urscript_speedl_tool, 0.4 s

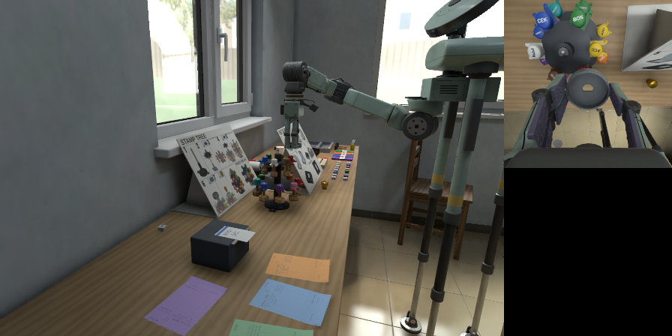R 152 195 1121, 1 100 0, 38 0 93, 59. Base. Camera 436, 0 25 97, 100 0 0

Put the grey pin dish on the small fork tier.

speedl(in_tool([0.103, -0.077, -0.014, 0.00, 0.01, -0.06]), a=5)
rq_move(150)
set_base([0.000, 0.000, 0.000])
